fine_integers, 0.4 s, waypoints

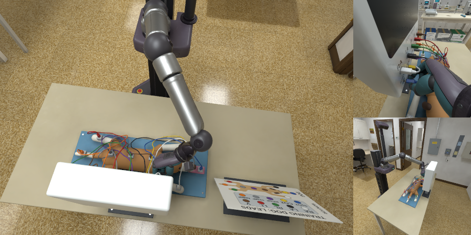R 773 127 212, 59 -5 -81, -8 -100 0, 0, tips 9 38 123, 17 58 127, 7 45 63, -11 43 56, -22 42 51. Base. Camera 920 159 1079, -44 0 -90, -12 99 5
77327,12665,21208,29577,-1192,9695,0,856,3788,12295,1736,5753,12668,665,4473,6337,-1055,4326,5608,-2216,4210,5105,0,0,0

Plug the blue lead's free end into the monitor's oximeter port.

78302,13628,20923,29658,-1083,9641,0,1895,7084,10599,2362,1834,10390,651,4455,6284,-1071,4339,5573,-2176,4217,5121,-9,-3,-2
